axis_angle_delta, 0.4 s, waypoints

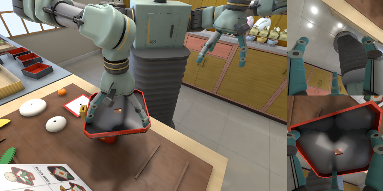R 501 -253 190, 0 0 -100, -74 -67 0, 142, tips 0 -96 137, 82 44 140, -81 44 141. L 402 115 311, 0 0 -100, 20 -98 0, 142, tips 0 82 147, 71 -41 147, -71 -41 147. Base. Camera 823 -264 515, -75 20 -63, 22 98 5

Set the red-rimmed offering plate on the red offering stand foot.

right position: -4.0 -2.6 -0.1; rotation: -0.01 0.01 1.00 36.4; thumb: 0.0 -1.6 -1.2; index: 1.3 1.0 -1.1; middle: -1.3 1.0 -1.1
left position: 0.0 0.0 0.0
